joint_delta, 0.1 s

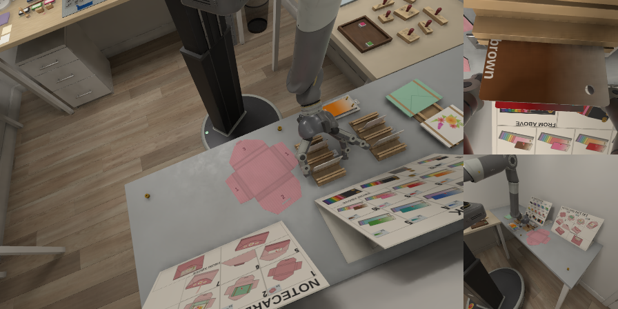R joints 27 66 6 118 29 -59 -81, 581 -242 841, 59 -39 -70, 55 84 0, 114, tips 0 -70 176, 30 125 157, 0 67 178, -30 125 157. Torso joints 924. Base. Camera 562 -574 1516, -35 26 -90, 81 57 -16

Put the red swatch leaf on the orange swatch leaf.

R500503500500502491504501t500500500i500500500m500500500r500500500 B500500500
